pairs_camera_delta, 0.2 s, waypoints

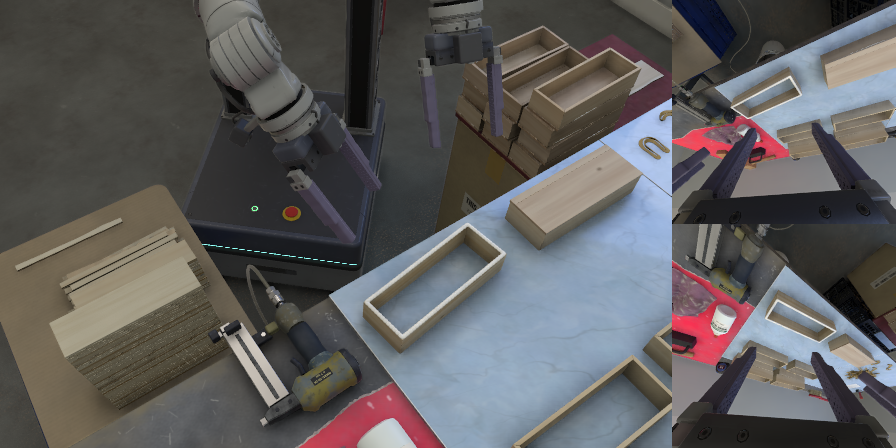R 28 -21 821, 53 67 52, 39 -73 56, 80. L 180 -126 901, 14 94 32, 97 -20 16, 80. Camera 1113, 0 -61 -80

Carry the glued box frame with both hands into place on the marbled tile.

R: position x=+0 y=+19 z=+24 rotation rx=+0.3 ry=-0.7 rz=+0.5 | L: position x=+0 y=+19 z=+24 rotation rx=+0.8 ry=-0.2 rz=+0.1
